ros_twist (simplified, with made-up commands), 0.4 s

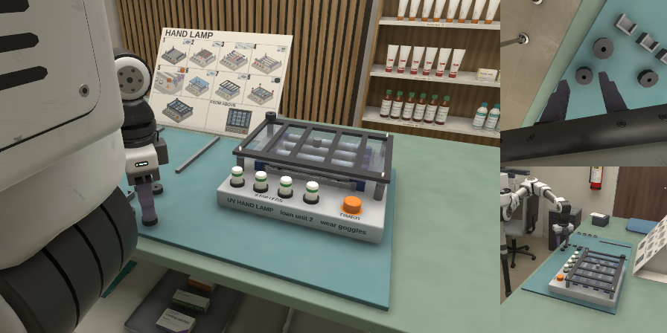R 533 158 54, 0 0 -100, 71 70 0, 42. Base. Camera 145 -184 394, 82 32 -48, 36 -93 1

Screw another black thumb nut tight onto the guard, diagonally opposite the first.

twist: {linear: {x: -0.001, y: 0.001, z: -0.017}, angular: {x: 0.00, y: 0.00, z: 0.00}}
gripper: {position: 0.042}
cmd_vel: {linear: {x: 0.000, y: 0.000}, angular: {z: 0.000}}
